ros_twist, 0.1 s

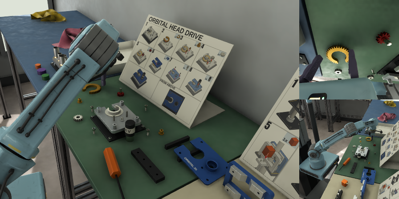R 450 475 36, 0 0 -100, 58 -82 0, 72. Base. Camera 221 -458 542, 36 77 -52, 92 -40 5

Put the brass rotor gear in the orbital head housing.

twist: {linear: {x: -0.005, y: 0.003, z: -0.041}, angular: {x: 0.00, y: 0.00, z: 0.00}}
gripper: {position: 0.072}
cmd_vel: {linear: {x: 0.000, y: 0.000}, angular: {z: 0.00}}
